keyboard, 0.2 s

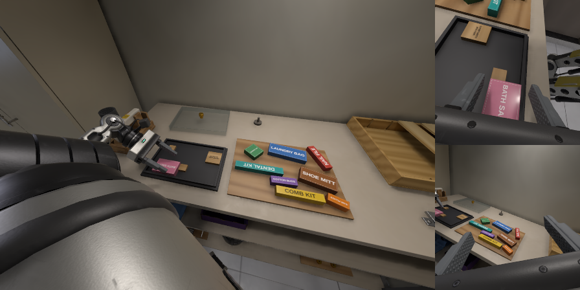R 376 143 -93, -19 7 98, 88 -43 20, 110. L -178 409 340, 76 62 -17, -21 -1 -98, 70. Base. Head 42 44. Camera 473, 0 69 72, 100 0 0

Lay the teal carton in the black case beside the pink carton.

L> d10 r18 x27
